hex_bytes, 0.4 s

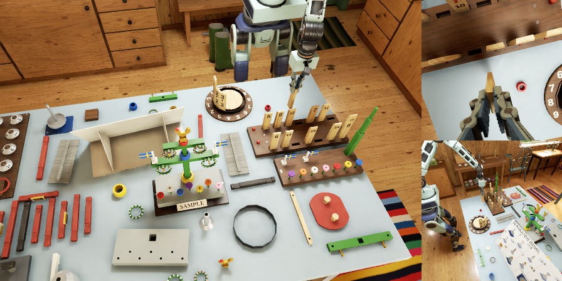R 366 946 958, 0 100 -1, -98 0 -21, 9. Base. Camera 1108, 0 81 58, 100 0 0

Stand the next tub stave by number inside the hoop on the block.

7B8C087BE8067F0E99FFF800800800
